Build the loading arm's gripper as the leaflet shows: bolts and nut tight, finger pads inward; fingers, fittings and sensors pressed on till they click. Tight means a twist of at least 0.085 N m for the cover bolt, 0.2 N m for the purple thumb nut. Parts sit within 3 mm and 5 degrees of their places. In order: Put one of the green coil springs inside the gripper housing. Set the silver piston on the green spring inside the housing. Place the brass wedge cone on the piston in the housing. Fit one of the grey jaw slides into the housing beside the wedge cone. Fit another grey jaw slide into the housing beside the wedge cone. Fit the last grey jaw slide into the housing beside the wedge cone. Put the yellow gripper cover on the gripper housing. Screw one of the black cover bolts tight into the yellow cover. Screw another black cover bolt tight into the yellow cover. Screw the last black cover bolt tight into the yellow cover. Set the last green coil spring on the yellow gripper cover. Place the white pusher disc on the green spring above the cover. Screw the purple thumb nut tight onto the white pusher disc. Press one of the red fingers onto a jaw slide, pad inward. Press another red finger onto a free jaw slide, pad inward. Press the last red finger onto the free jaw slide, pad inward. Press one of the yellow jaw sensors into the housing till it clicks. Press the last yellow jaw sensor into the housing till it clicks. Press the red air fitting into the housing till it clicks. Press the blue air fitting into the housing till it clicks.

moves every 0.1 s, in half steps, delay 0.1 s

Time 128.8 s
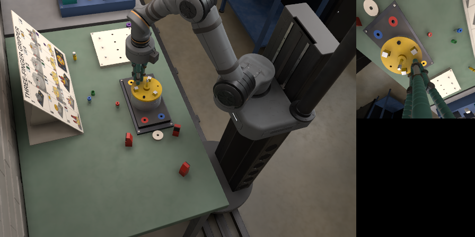C555 R492755466500600500408500461009e529642442

R500500500500618500500
R500500500500620500500
R500500500498620501500
R500500500498620501500
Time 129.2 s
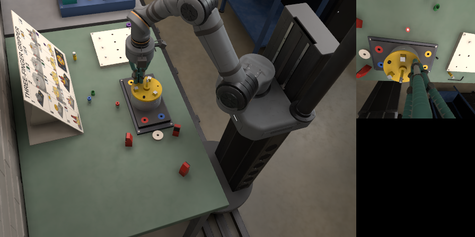C555 R492755466500600501411500545009e530644441

R500500500498618501500
R500500500499620498500
R500500500499620498500
R500500500498618501500
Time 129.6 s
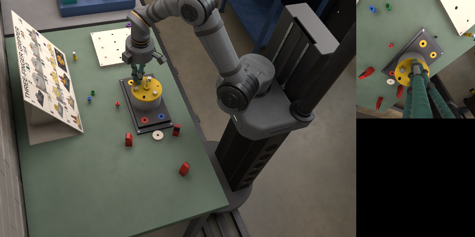C555 R492755466501600500491500600009e530644441

R500500500499618503500
R500500500500620500500
R500500500500620500500
R500500500500620500500e510510496
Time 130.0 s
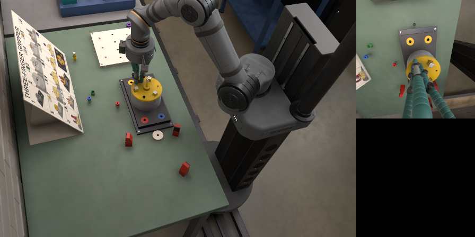C555 R492755466500600500572500569009e530645441

R500500500500620500500
R500500500500618500500
R500500500500618500500
R500500500500620500500
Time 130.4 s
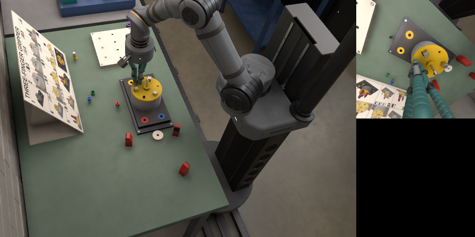C555 R492755466500600500600500498009e531646440

R500500500500620500500
R500500500500620500500
R502500499500620500500e505506497
R502500499500620500500
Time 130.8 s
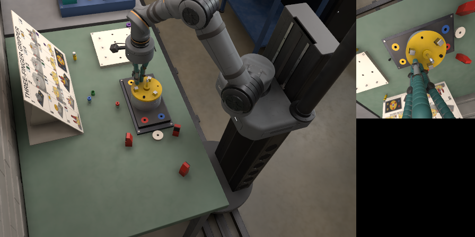C555 R492755466500600500552500415009e532647440

R502500499500620500500
R500500500500622500500
R500500500500612500514
R500500500500570500508
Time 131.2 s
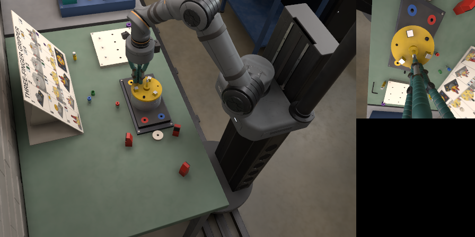C555 R492755466500600500466500406009e533647440

hold
hold
R500500500500492500500
R500500500500450500500
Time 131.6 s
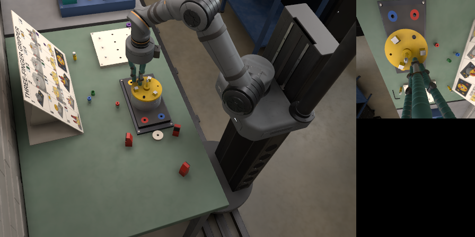C555 R492755466500600500447500415017e533647440

R500500500500406500500e503504501
R500500500500384500500
R502500499500380500500
R500502500500380500500
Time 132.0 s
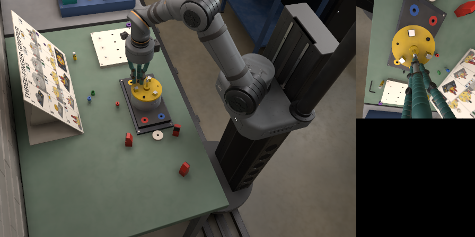C555 R492755466500600500503500400017e533647440

R498500501500380500500
R500498500500380500500
R502500499500382500500
R500500500500382500500
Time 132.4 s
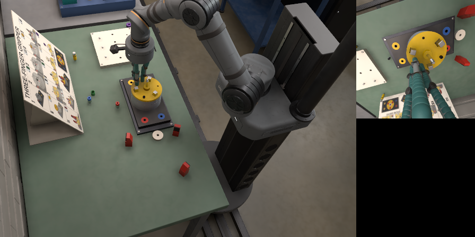C555 R492755466500600500580500441017e532646440

R497500499500380500500
R500500500500380500500e500498500
R500500500500382500500
R500500500500382500500
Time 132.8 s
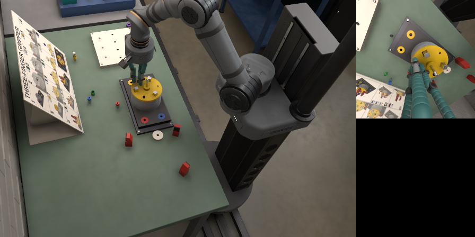C555 R492755466500600500593500536017e531645440

R500500500500382500500
R501500502500378500500
R500500500500380500500e501500502
R500500500500382500500
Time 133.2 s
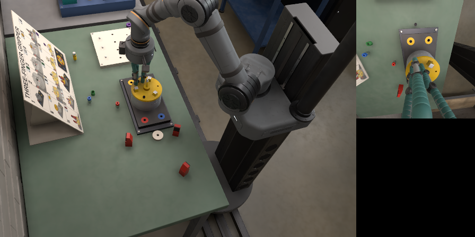C555 R492755466500600500540500592017e531644441

R500500500500382500500
R500500500500382500500
R500500500500380500500
R500500500500380500500
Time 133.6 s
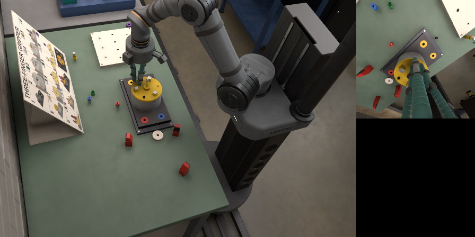C555 R492755466500600500455500589017e530644441

R500500500502380499500e497500499
R500500500502380499500
R500500500500380500500
R500500500500382500500
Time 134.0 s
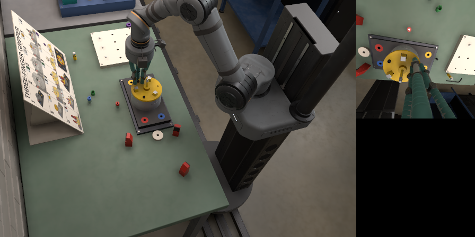C555 R492755466500600500400500508017e530643441

R500500500500390500500
R500500500500428500500
hold
hold
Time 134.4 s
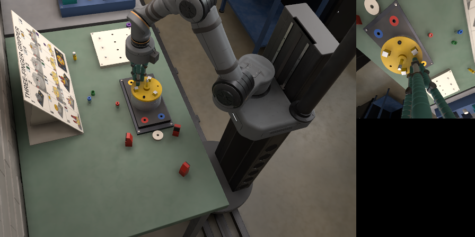C555 R492755466500600500415500448017e529642442

R500500500500500500500
hold
hold
R500500500500500500483
hold
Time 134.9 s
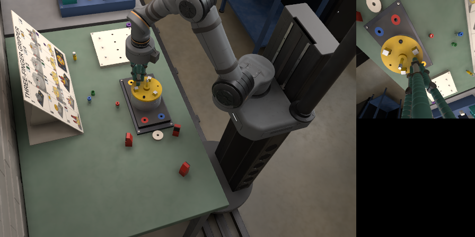C555 R492755466500600500416500447017e529642442

hold
hold
hold
hold
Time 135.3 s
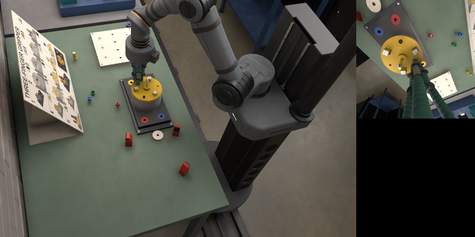C555 R492755466500600500416500446009e529642442

R500500500500508500500e506508494
R500500500500550500500e507510493
R500500500500596500500
R500500500500616500500
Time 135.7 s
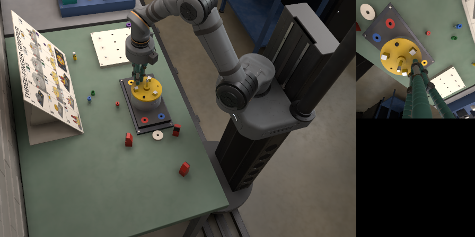C555 R492755466500600500405500470008e530643441

R500500500500618500500
R500500500498620501500
R500500500498620501500
R500500500498620501500
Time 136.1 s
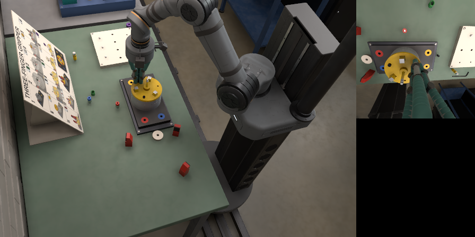C555 R492755466500600500417500555008e530644441

R500500500499618498500
R500500500499618498500
R500500500498620501500
R500500500499620503500
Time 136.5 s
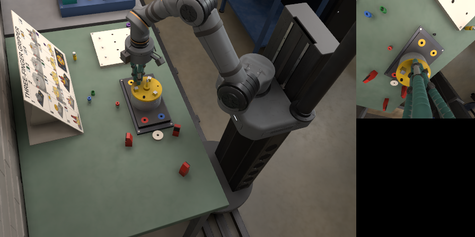C555 R492755466500600500502500600008e530644441

R500498500500620500500e510508496
R500500500500620500500
R502500499500618500500
R500500500500620500500
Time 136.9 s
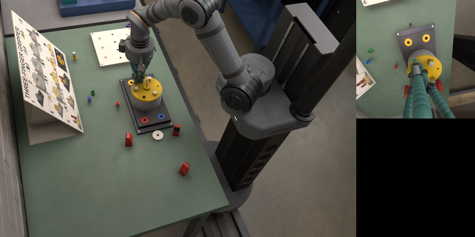C555 R492755466500600500572500569008e531646440

R500498500500620500500
R500500500500618500500
R500500500500620500500
R500500500500620500500
